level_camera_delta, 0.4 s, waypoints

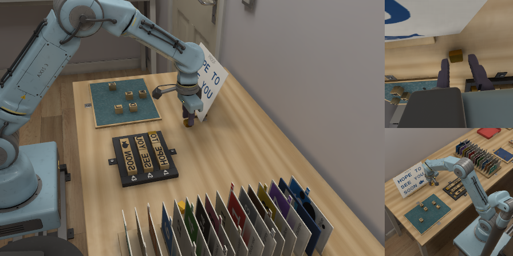R 9 611 932, 0 100 0, 40 0 -92, 34. Camera 632, 3 58 82, 100 -5 0

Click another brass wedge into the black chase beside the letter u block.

R500514500500499500500
